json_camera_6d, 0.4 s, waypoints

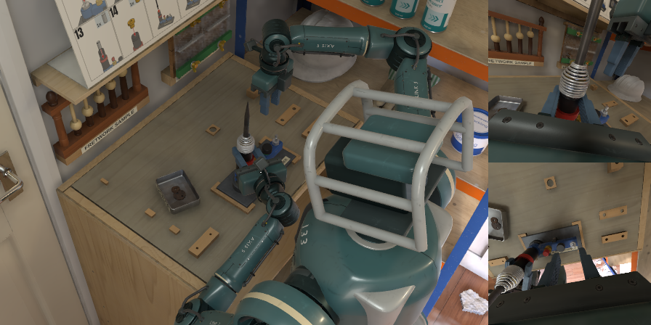R 64 -144 1478, -3 66 75, 60 -59 54, 36. L 0 -30 1434, -41 -64 65, 91 -29 29, 34. Base. Camera 2101, 4 -65 -76
{"right": {"position": [0.064, -0.144, 1.478], "rotation": [-0.800, -0.470, 0.374, 0.600, -0.591, 0.540], "gripper": 0.036}, "left": {"position": [0.000, -0.030, 1.434], "rotation": [-0.003, -0.713, -0.701, 0.914, -0.287, 0.288], "gripper": 0.034}, "base": [0.000, 0.000, 0.000]}

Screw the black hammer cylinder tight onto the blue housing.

{"right": {"position": [0.064, -0.145, 1.478], "rotation": [-0.800, -0.470, 0.374, 0.600, -0.591, 0.540], "gripper": 0.036}, "left": {"position": [0.006, -0.031, 1.435], "rotation": [0.061, -0.711, -0.700, 0.958, 0.239, -0.160], "gripper": 0.025}, "base": [0.000, 0.000, 0.000]}
